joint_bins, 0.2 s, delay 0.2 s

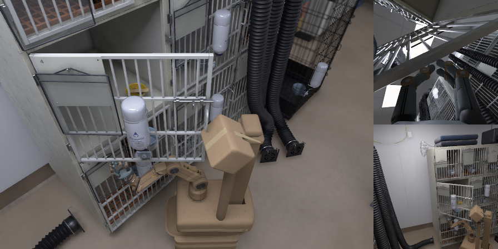R joints -14 30 100 123 142 -54, 441 99 943, 32 9 94, 91 26 -33, 1, tips 0 -8 122, 10 7 123, -10 7 123. Torso joints 16. Camera 146 831 1973, -2 -69 -73, -100 2 0

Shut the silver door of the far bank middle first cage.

130 126 130 130 125 132 2 128 128 128 128 128 128 128 128 128 128
